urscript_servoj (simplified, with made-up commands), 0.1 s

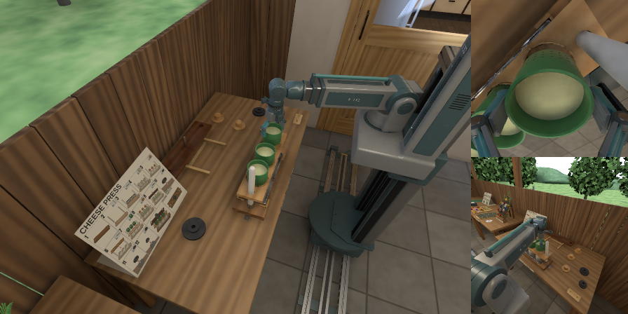R joints -18 92 10 10 0 -92 58, 506 147 224, 0 0 -100, -65 -76 0, 89. Torso joints 682. Base. Camera 339 1064 1030, 25 -64 -73, -94 -35 -1
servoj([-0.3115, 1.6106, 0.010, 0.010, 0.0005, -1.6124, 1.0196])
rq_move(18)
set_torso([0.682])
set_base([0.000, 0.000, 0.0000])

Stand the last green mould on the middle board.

servoj([-0.3132, 1.5985, 0.010, 0.010, 0.0006, -1.5987, 1.0212])
rq_move(44)
set_base([0.000, 0.000, 0.0001])
